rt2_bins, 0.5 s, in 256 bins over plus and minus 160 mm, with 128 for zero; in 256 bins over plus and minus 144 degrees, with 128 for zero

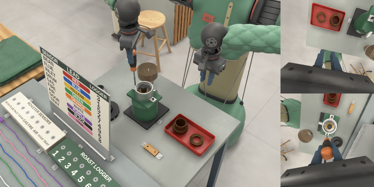R 676 -138 299, 0 0 -100, 95 32 0, 29. L 568 135 221, 0 0 -100, -17 -99 0, 22. Camera 1343 394 989, -55 -42 -72, -56 83 -5

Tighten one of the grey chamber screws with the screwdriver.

0 128 129 136 128 128 154 201 128 128 128 128 128 128 204
